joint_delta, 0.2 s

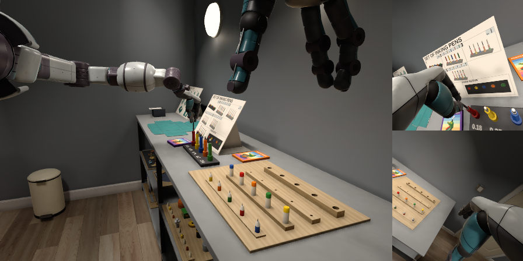R joints 42 108 -4 130 88 -61 43, 546 -408 406, 0 0 -100, 100 0 0, 119, tips 21 -14 152, 30 130 154, 6 130 155. L joints 95 71 -74 94 49 -64 57, 788 563 165, 3 6 -100, -89 -44 -5, 0, tips 22 -46 153, 25 -68 155, 9 -55 79. Torso joints 461. Base. Camera 323 -657 415, 36 90 -23, 93 -37 -2

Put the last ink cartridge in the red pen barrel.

R499500501500500500500500 L495499499498497505503500t501493498i501507498m500500500 B500500500
